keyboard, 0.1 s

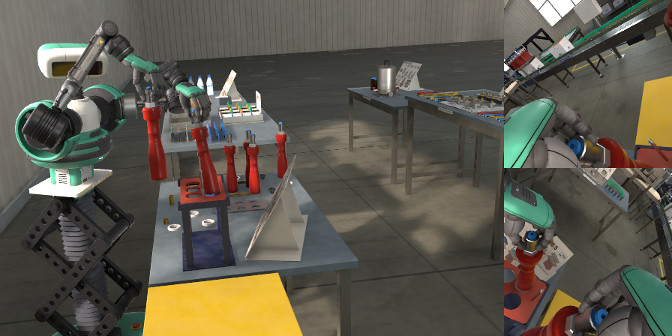R -320 212 1550, 0 100 -1, 100 0 7, 20, tips 15 28 124, 20 63 126, 4 64 125, -12 57 122, -28 59 109. L -205 313 1689, 17 97 -17, -69 24 69, 20, tips 15 -29 124, 21 -64 126, 4 -64 125, -12 -58 122, -28 -60 109. Base. Camera 799, -2 28 96, 100 5 0

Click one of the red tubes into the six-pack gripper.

R> x15 L> a3 f2 w3 x15
